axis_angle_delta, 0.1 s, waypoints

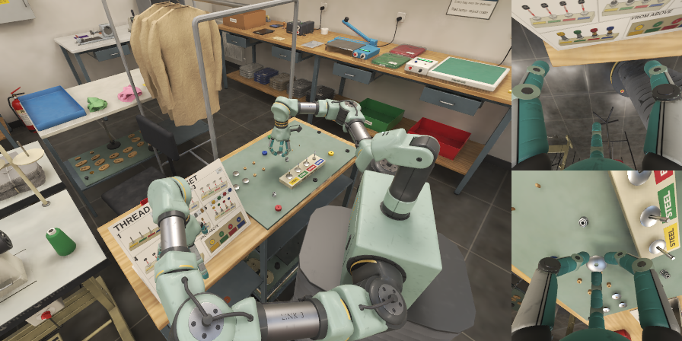R 455 -458 898, 1 0 -100, -10 100 0, 26, tips 0 -21 147, 18 11 146, -18 10 146. L 516 213 1006, 0 0 -100, 0 -100 0, 142, tips 0 82 147, 71 -41 147, -71 -41 147. Base. Camera 181 517 1664, 29 -70 -66, -93 -36 -3

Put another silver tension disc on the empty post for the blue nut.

right position: -10.4 -5.3 1.9; rotation: -0.43 0.56 -0.71 0.5; gripper: 1.2; thumb: 0.0 0.6 -0.2; index: -0.7 -0.4 -0.3; middle: 0.6 -0.4 -0.3
left position: 0.1 0.1 -0.1; rotation: -0.41 -0.91 0.03 0.1
base: 0.0 0.0 0.0
